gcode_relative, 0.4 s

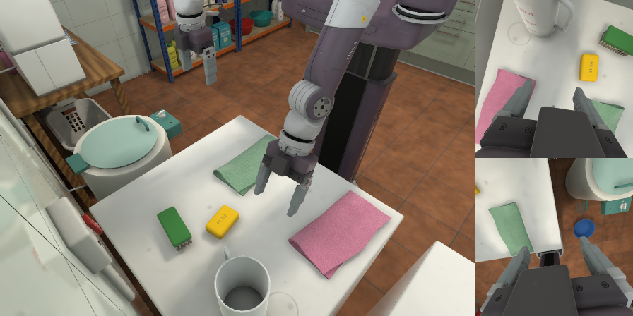R 502 -162 242, 0 0 -100, 0 -100 0, 94. L 600 210 122, 41 5 -91, 9 -100 -2, 78. Camera 902 435 637, -46 -52 -72, -73 69 -4

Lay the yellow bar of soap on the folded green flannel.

T1 G91 G1 X-0.2 Y-0.4 Z0.1
T2 G91 G1 X63.1 Y-72.1 Z-21.1 A0.5 B-10.5 C2.6 S81.0
